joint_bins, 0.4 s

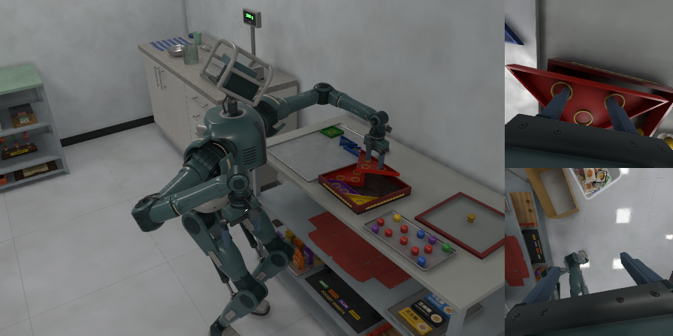R joints 148 94 -123 124 -78 113 -128, 298 -405 216, 0 -1 -100, -32 -95 1, 110. L joints 96 67 -104 87 -87 83 77, 475 424 79, 0 0 -100, 84 -54 0, 67. Torso joints 339. Base. Camera 900 -1314 1118, -44 73 -52, 87 49 -5

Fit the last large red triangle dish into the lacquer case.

128 128 128 128 128 128 128 255 119 101 131 102 131 122 127 142 128 128 128 128
